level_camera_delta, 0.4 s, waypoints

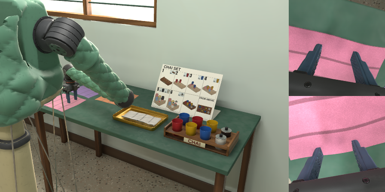R -485 806 1848, 0 100 0, 52 0 85, 55. L -642 805 1945, 0 100 0, 52 0 85, 55. Base. Camera 1626, 0 39 92, 100 -1 0

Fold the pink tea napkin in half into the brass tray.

R499521500500500499500 L499523500500500499500 B500500500
